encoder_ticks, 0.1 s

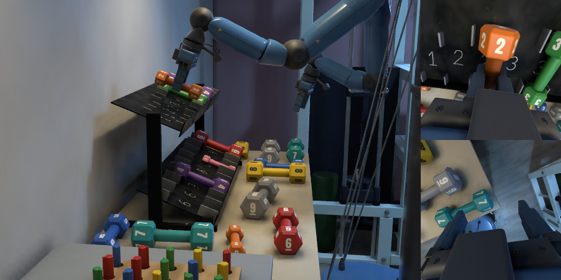R joints 38 -11 120 8 -94 -25, 364 -401 211, 29 -6 -96, -20 -98 0, 94. L joints 19 45 72 6 -97 -14, 709 411 386, 35 2 -94, 5 -100 0, 24. Torso joints 774. Base. Camera 230 2139 587, 21 -96 -21, -98 -21 0
2485,1922,3417,2137,981,1761,94,2266,2557,2869,2114,945,1884,24,774,0,0,2048

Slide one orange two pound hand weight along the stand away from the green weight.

2490,1921,3417,2139,982,1757,94,2275,2559,2867,2115,947,1876,1,774,0,0,2048
